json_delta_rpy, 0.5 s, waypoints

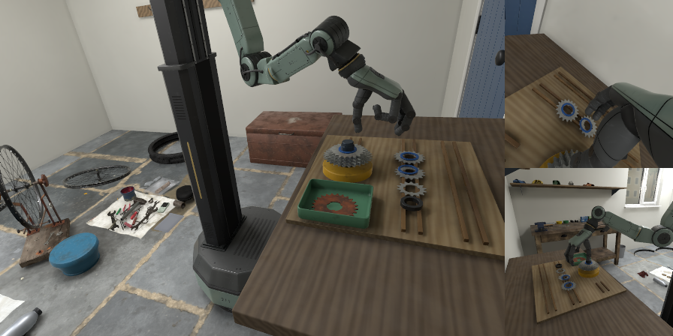R 590 -254 978, 0 0 -100, 100 4 0, 77, tips 20 8 149, 31 104 150, 8 104 150, -14 49 80. Base. Camera 598 -1046 1298, -38 79 -48, 92 37 -12

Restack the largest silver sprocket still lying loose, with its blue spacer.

{"arm": {"position": {"x": 81.6, "y": 46.3, "z": -49.5}, "rotation": {"roll": 0.4, "pitch": -0.1, "yaw": -8.0}, "thumb": {"thumb_x": 0.0, "thumb_y": 0.4, "thumb_z": 0.0}, "index": {"index_x": 0.0, "index_y": 0.4, "index_z": -0.1}, "middle": {"middle_x": -0.1, "middle_y": 0.1, "middle_z": 0.0}, "ring": {"ring_x": 0.0, "ring_y": -0.1, "ring_z": -0.3}}}
